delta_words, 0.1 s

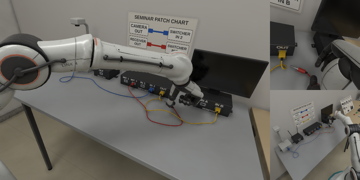R 228 424 596, -10 98 17, 86 0 51, 15, tips 24 41 154, 24 93 157, 9 62 105, -14 57 94, -30 55 85. Base. Camera 467, 3 51 86, 100 -6 0

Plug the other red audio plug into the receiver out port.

R left 3 down 4 away 5 ccw 1 close 4t501503501i501496500m500501500r500500499l500500500 B500500500
